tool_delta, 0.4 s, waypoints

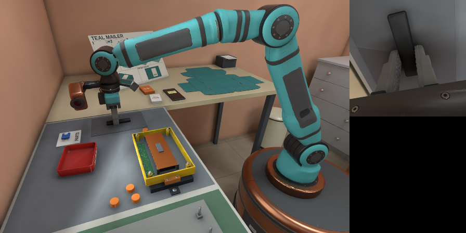R -220 378 635, 1 100 0, 34 0 -94, 21. Base. Camera 395, 1 49 87, 100 -2 0

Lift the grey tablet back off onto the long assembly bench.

R500500501499500500517 B500500500
